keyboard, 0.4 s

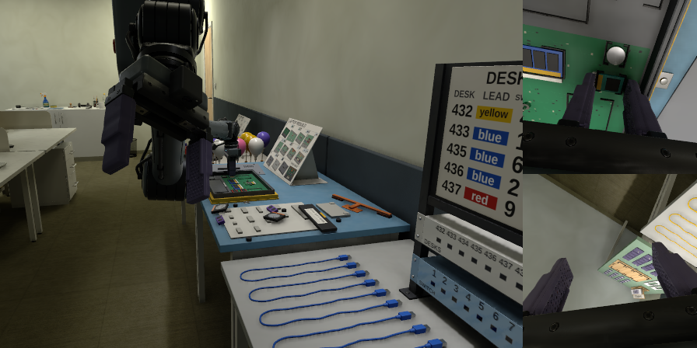R -102 101 381, 8 74 -67, 61 49 62, 94. L -138 449 1773, 1 100 0, -27 1 96, 35. Base. Camera 490, 0 25 97, 100 -1 0

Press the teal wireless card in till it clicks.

L> x28
